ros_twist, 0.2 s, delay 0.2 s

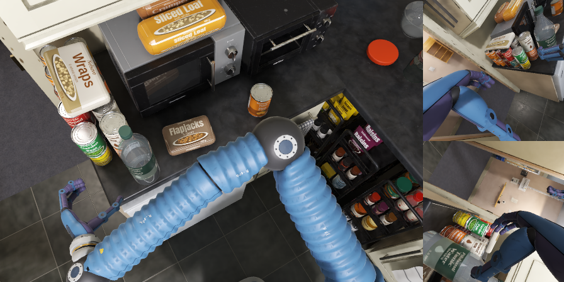R 650 204 1129, 62 -66 -43, 72 69 0, 95, tips 15 -13 141, 23 96 142, 6 96 142, -10 97 137. L 700 498 1266, 0 -1 -100, -87 50 0, 116, tips 15 27 139, 23 -111 142, 6 -111 142, -10 -112 137. Camera 303 64 1977, 36 -20 -91, -48 -88 0

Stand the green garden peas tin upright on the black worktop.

right_twist: {linear: {x: 0.216, y: 0.060, z: -0.059}, angular: {x: -0.06, y: -0.02, z: -0.07}}
right_gripper: {position: 0.095}
right_thumb: {thumb_x: 0.000, thumb_y: 0.000, thumb_z: 0.000}
right_index: {index_x: 0.000, index_y: 0.000, index_z: 0.000}
right_middle: {middle_x: 0.000, middle_y: 0.000, middle_z: 0.000}
right_ring: {ring_x: 0.000, ring_y: 0.000, ring_z: 0.000}
left_twist: {linear: {x: 0.005, y: -0.003, z: -0.001}, angular: {x: 0.00, y: 0.00, z: 0.00}}
left_gripper: {position: 0.116}
left_thumb: {thumb_x: 0.000, thumb_y: 0.000, thumb_z: 0.000}
left_index: {index_x: 0.000, index_y: 0.000, index_z: 0.000}
left_middle: {middle_x: 0.000, middle_y: 0.000, middle_z: 0.000}
left_ring: {ring_x: 0.000, ring_y: 0.000, ring_z: 0.000}
